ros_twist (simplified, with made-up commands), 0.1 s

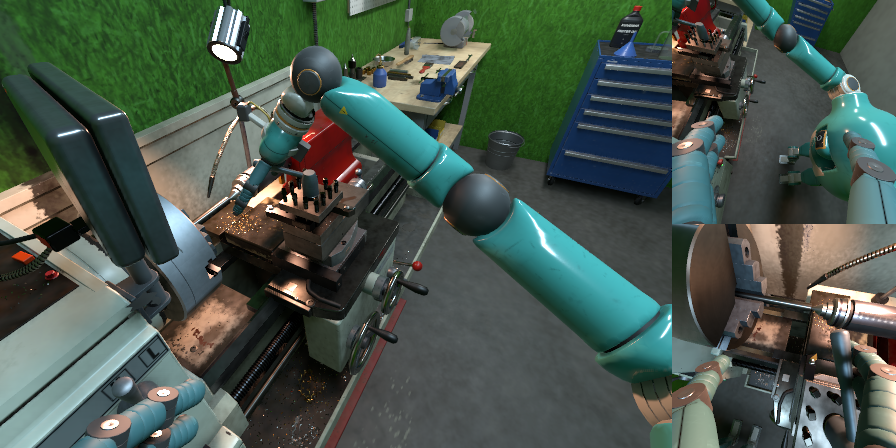R 727 -276 1190, 52 16 -84, 28 -96 -2, 122, tips 0 -69 146, 12 69 146, -12 71 146. L 394 75 1325, -17 -75 -64, -98 4 22, 126, tips 0 75 145, 12 -74 147, -12 -74 147. Camera 340 88 1522, 39 -65 -65, -87 -49 -3

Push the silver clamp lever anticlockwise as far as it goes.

right_twist: {linear: {x: -0.045, y: -0.075, z: 0.000}, angular: {x: -0.13, y: 0.07, z: 0.35}}
right_gripper: {position: 0.114}
right_thumb: {thumb_x: 0.000, thumb_y: 0.000, thumb_z: 0.000}
right_index: {index_x: 0.000, index_y: 0.000, index_z: 0.000}
right_middle: {middle_x: 0.000, middle_y: -0.014, middle_z: 0.007}
left_twist: {linear: {x: 0.000, y: 0.000, z: 0.000}, angular: {x: 0.00, y: 0.00, z: 0.00}}
left_gripper: {position: 0.126}
left_thumb: {thumb_x: 0.000, thumb_y: 0.000, thumb_z: 0.000}
left_index: {index_x: 0.000, index_y: 0.000, index_z: 0.000}
left_middle: {middle_x: 0.000, middle_y: 0.000, middle_z: 0.000}
